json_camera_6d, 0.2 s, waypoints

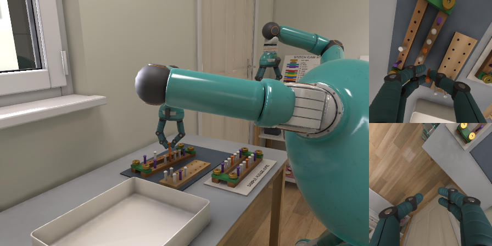R 367 -157 1265, 3 96 27, -97 9 -22, 29, tips 0 -24 145, 12 23 147, -12 23 147. L -47 73 1013, -3 97 25, 95 10 -30, 3, tips 0 5 144, 12 -17 147, -12 -12 147. Base. Camera 445, -2 -96 -27
{"right": {"position": [0.367, -0.157, 1.265], "rotation": [0.233, 0.252, -0.939, -0.972, 0.091, -0.217], "gripper": 0.029, "thumb": [0.000, -0.024, 0.145], "index": [0.012, 0.023, 0.147], "middle": [-0.012, 0.023, 0.147]}, "left": {"position": [-0.047, 0.073, 1.013], "rotation": [0.314, -0.234, 0.920, 0.949, 0.104, -0.297], "gripper": 0.003, "thumb": [0.000, 0.005, 0.144], "index": [0.012, -0.017, 0.147], "middle": [-0.012, -0.012, 0.147]}, "base": [0.000, 0.000, 0.000]}

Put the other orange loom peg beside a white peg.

{"right": {"position": [0.367, -0.157, 1.264], "rotation": [0.233, 0.252, -0.939, -0.972, 0.091, -0.217], "gripper": 0.030, "thumb": [0.000, -0.023, 0.145], "index": [0.012, 0.023, 0.147], "middle": [-0.012, 0.023, 0.147]}, "left": {"position": [-0.072, 0.060, 1.059], "rotation": [0.426, -0.191, 0.885, 0.901, 0.181, -0.394], "gripper": 0.000, "thumb": [0.000, 0.000, 0.142], "index": [0.012, -0.018, 0.147], "middle": [-0.012, -0.004, 0.144]}, "base": [0.000, 0.000, 0.000]}
